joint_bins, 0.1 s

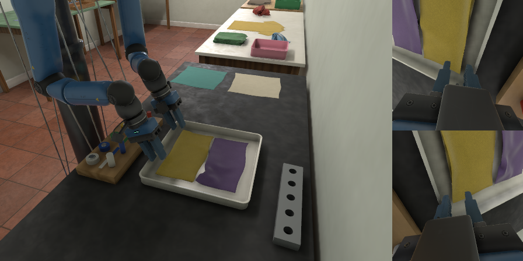R joints 10 -19 123 4 -79 -101, 401 -258 57, 42 0 -91, 91 0 42, 29. L joints -52 2 102 -20 -89 -40, 399 -76 58, 42 0 -91, -91 0 -42, 29. Torso joints 711. Base. Camera 710 -812 594, -25 78 -58, 95 31 0

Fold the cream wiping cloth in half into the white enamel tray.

128 127 130 128 127 128 79 128 128 130 128 126 128 78 128 128 128 128
